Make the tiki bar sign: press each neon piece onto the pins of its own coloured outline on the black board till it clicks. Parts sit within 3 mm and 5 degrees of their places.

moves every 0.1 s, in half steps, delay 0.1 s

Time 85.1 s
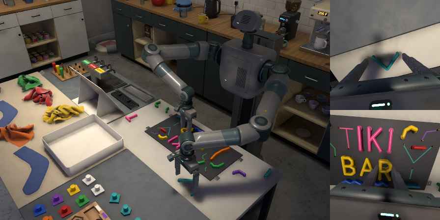C535 R530785599501600500440500580046e479680656 L523784495501600500446500584128e607710511

hold
hold
R498500504 L500496504
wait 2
L500498504
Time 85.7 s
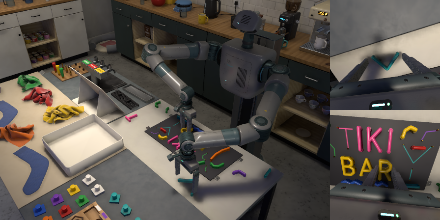C535 R529785599501600500440500580046e479680656 L523783495501600500446500584128e607710511

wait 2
L502498502
R502502502498500502500 L502500502
R502512500 L502506502
R502520500 L502512502500498502500
R502524502 L500518502
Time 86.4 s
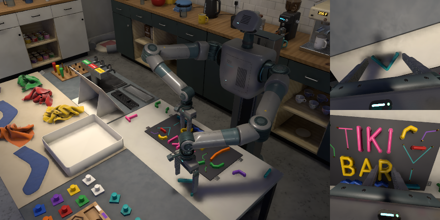C535 R529787599500600499440500580046e479682656 L523784496501600500446500584128e607711511

R500526502 L500520502
R500532502 L500520502500500500500
R500534502 L502518502
R502534502 L502516502
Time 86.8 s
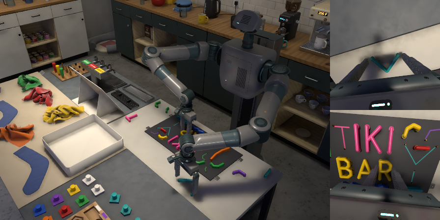C535 R529791599499600499440500580046e479685655 L523788496500600500445500584128e607713512

R500538502 L502516500
L498514500
R500526502 L498510498
R502506502
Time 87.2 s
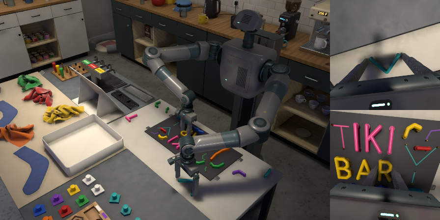C535 R529792599498600499439500579046e479686655 L523790496500600500445500584128e606714512

R502498502
L502498502500500500473
L502496502
hold
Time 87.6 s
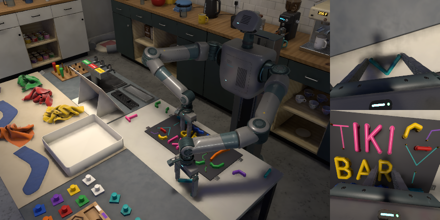C535 R529792599499600499439500579046e479686655 L523791496500600500445500584115e607714512

hold
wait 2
R502498502500502500510 L502478502
R502498502500502500507 L500460506
L495442526
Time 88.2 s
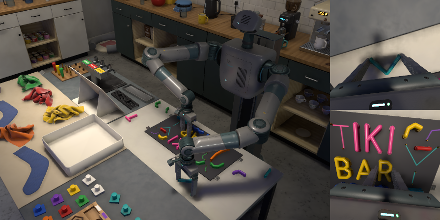C535 R529792599499600499439500579046e479686655 L523790496500600500445500584114e607713512

R502494502e500492500 L489440554
R502478502 L480448588500498500500
R498458506500500500500 L472462615500496500500
R486440524500496500500 L469478631
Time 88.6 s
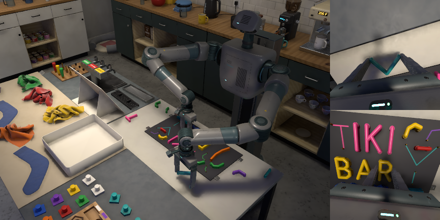C535 R530790599499600499439500580053e479683655 L521780505500600500444500583114e606709512

R473440553500492500500 L467490637500494498500
R454450585500484500500e474464605 L465496639502494498500
R440466611500478498484e471474637 L465498639502494500500
R431482627500472498500e473486659 L465498639502494500500
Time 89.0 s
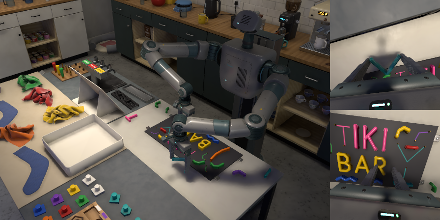C535 R524781608499600499435500576039e475676671 L514779528500600500442500581114e598710517

R429492633502470500500e479496664 L467498639
R429496633502468500500e490506672 L467498639500494500500
R429498633502466500500e500530682 L467498637500494500500
R431498631502466500500e512544688 L467498635500494500500
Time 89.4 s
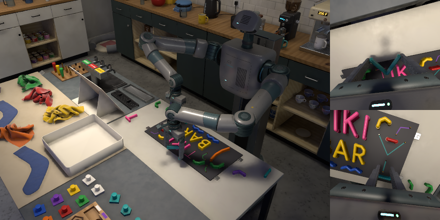C535 R511779630500600499422501563037e472677702 L508779552500600500439500579114e587712525

R431500633502466500500e528560689 L467496635502494500500
R429498633502466502500 L467498635
R429498633502464502500 L467498635502494500500
R429500631502464502500 L467500635
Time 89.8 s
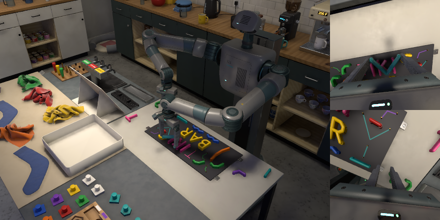C535 R498779653501600499411501546037e479686736 L502779575501600500436500577114e576713537

R431506627502466502500 L469502633500494502500
R438512617502468502500 L470508623
R446520603502472500500 L474514607500496502500
R460526577502478500500 L482520580500496500500
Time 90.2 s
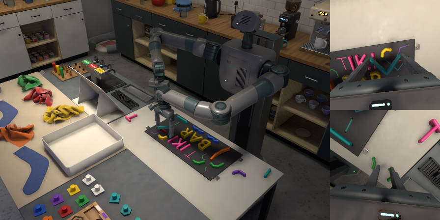C535 R486781675500600499404500527037e491693759 L496780597500600500434500575114e566714551

R473528553502484502500 L489522554
R487520526502490502500 L495516528
R496510510 L500508512
hold
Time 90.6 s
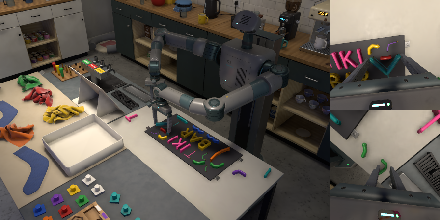C535 R482785683500600500402500518037e495696764 L493783606501600500433501574114e563716557

hold
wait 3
R504496498 L504498498
L504498496
R504496498
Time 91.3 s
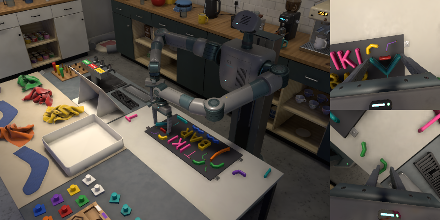C535 R482786683500600500402500518037e495696764 L493784606501600500433500574114e563716557

hold
hold
hold
R504512500 L502506500
R504526500 L502516500502498502500
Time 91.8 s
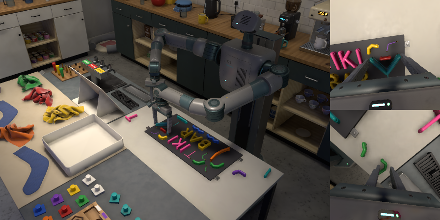C535 R482785683500600500402500518037e495696764 L493784606501600500433500574114e563716557

R504536500 L502522500
R502534500 L502524500
R502526500 L504530500
R502516500 L504536500
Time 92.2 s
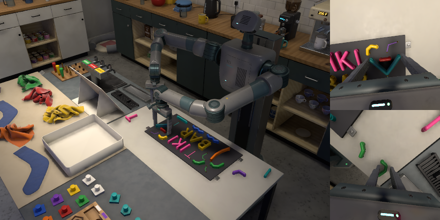C535 R482791683500600500402500518037e494696762 L493788606500600501432499573114e564719556

R502508500 L504536500
R502504500498500500463 L504542500
R500502500 L504544500500500500500
L504540500
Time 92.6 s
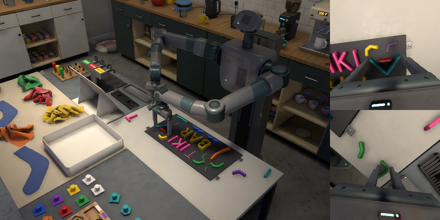C535 R482793683500600500402500518017e493696762 L493789606500600500432500573115e563719558

L504524500
R498498498 L504508500
L504504500
hold
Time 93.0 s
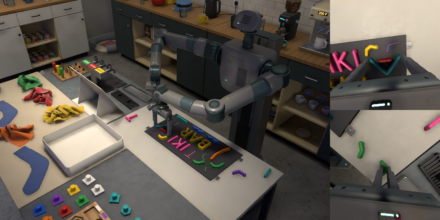C535 R482793683500600499402500518014e494697762 L493789606500600500432500573114e563719557

hold
hold
L504502500500500500513
R504496500 L504500500
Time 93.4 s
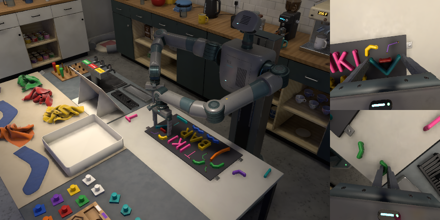C535 R482793683500600499402500518014e494697763 L493789606500600500432500573115e563719557

R504480500
R504460498 L502490500
R510438486 L504476500
R519428466 L510460496
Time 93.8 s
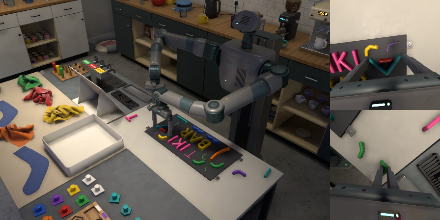C535 R482789683500600499402500518014e495696764 L493789606500600500432500573127e563719557

R537434431 L534448479
R552452401 L565446459
R564472381 L599456436502498500500
R567486373 L624470419502498500460
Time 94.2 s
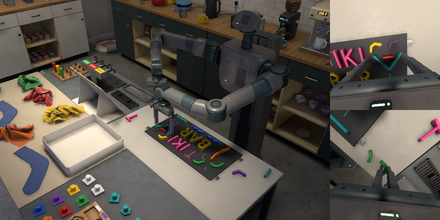C535 R488779671500600500402500518014e486691751 L500781602500600500432500573127e569715546

R569494373 L638484413502496500460
R569496373 L644492411500496498460
R569498373498502500500 L644498411500496498460
R569498373 L644500411500498496460
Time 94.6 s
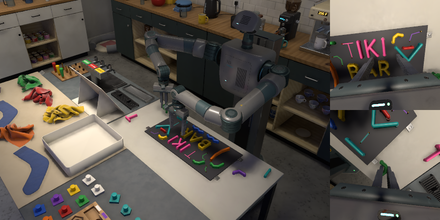C535 R499778649500600500402500518014e474688724 L522778587499600500431499572067e587716526

R569498373e471494331 L644500409500498498481
R569498373e483494330 L644500409500496498500
R569498373e495494330 L646500409
R567500373e505502338 L646500411
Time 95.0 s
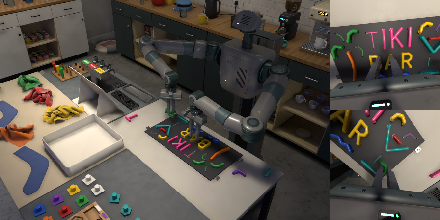C535 R511778627500600500402500519014e471687694 L546778572499600500429499571033e610716510

R567498371e515506342 L644500411500498496500
R567498373e527506343 L644500411500496496500
R567498373498502500500e535504349 L644500411
R567498373 L644498411500496498500
